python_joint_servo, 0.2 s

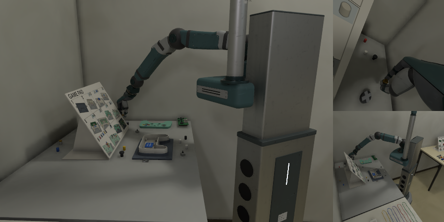R joints -27 74 59 10 -1, 710 344 833, 1 -1 -100, 89 46 0, 5, tips 15 32 124, 16 60 125, 7 44 64. Torso joints 717. Base. Camera -649 697 1178, 88 -42 -23, -43 -90 -1
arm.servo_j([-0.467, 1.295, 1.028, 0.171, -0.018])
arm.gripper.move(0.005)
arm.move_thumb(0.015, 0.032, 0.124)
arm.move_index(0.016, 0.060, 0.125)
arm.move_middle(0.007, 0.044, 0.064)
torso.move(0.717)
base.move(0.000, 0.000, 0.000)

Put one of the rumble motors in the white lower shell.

arm.servo_j([-0.491, 1.140, 1.316, 0.070, -0.022])
arm.gripper.move(0.000)
arm.move_thumb(0.016, 0.042, 0.122)
arm.move_index(0.018, 0.051, 0.123)
arm.move_middle(0.007, 0.045, 0.063)
